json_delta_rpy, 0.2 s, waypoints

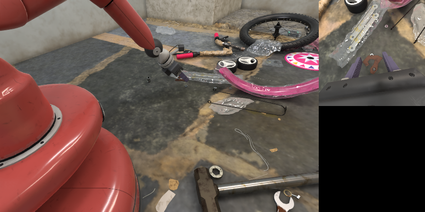R 712 88 74, 57 -25 -79, -39 -92 1, 60. Camera 87 -365 523, 54 55 -63, 66 -74 -8

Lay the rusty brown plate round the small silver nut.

{"arm": {"position": {"x": 32.8, "y": -10.2, "z": -44.4}, "rotation": {"roll": 0.3, "pitch": -0.4, "yaw": 0.4}, "grip": 0.44}}
